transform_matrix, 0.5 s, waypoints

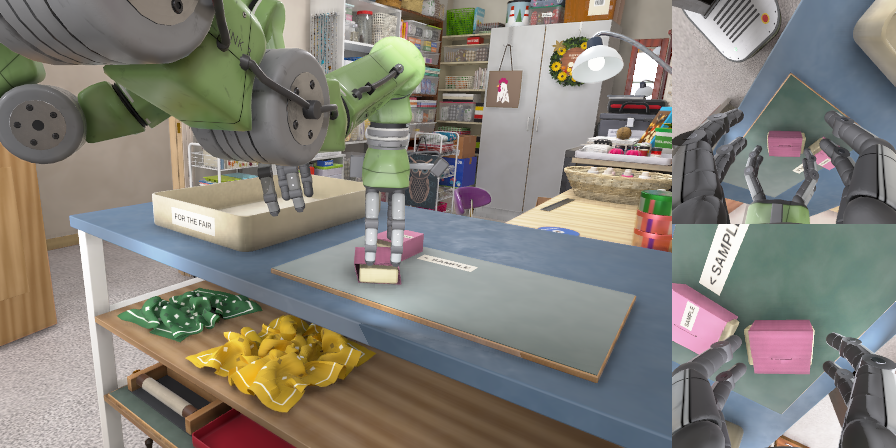R 472 21 903, 3 4 -100, -60 -80 -4, 95, tips 18 -55 147, 18 56 147, -18 55 147, -18 -55 146. L 361 108 970, 16 -13 -98, 61 79 -1, 90, tips 19 53 147, 18 -53 146, -18 -53 147, -18 53 147. Base. Camera 15 -522 1117, 54 80 -25, 83 -56 2
right matrix: 0.797 -0.603 0.026 0.472 -0.604 -0.796 0.035 0.021 -0.001 -0.043 -0.999 0.903; gripper: 0.095; thumb: 0.018 -0.055 0.147; index: 0.018 0.056 0.147; middle: -0.018 0.055 0.147; ring: -0.018 -0.055 0.146
left matrix: -0.775 0.611 0.161 0.361 0.597 0.791 -0.132 0.108 -0.208 -0.007 -0.978 0.970; gripper: 0.090; thumb: 0.019 0.053 0.147; index: 0.018 -0.053 0.146; middle: -0.018 -0.053 0.147; ring: -0.018 0.053 0.147
base: 0.000 0.000 0.000

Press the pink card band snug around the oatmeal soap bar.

right matrix: 0.797 -0.604 -0.001 0.493 -0.604 -0.797 0.033 0.007 -0.021 -0.026 -0.999 0.906; gripper: 0.072; thumb: 0.018 -0.043 0.147; index: 0.018 0.044 0.147; middle: -0.018 0.044 0.147; ring: -0.018 -0.042 0.146
left matrix: -0.776 0.604 0.181 0.368 0.588 0.797 -0.138 0.104 -0.228 -0.001 -0.974 0.956; gripper: 0.064; thumb: 0.019 0.040 0.147; index: 0.018 -0.040 0.147; middle: -0.018 -0.040 0.147; ring: -0.018 0.041 0.147
